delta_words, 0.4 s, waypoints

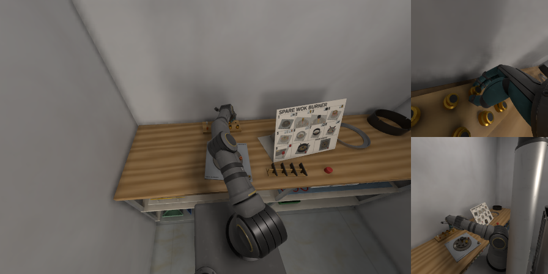R 166 660 701, -12 98 14, 76 0 64, 16, tips 12 23 104, 20 52 105, 5 52 105. Base. Camera 693, 0 76 65, 100 0 0

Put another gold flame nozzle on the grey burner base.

R left 2 up 52 near 9 ccw 6 close 15t501511498i499494499m500495499 B500500500
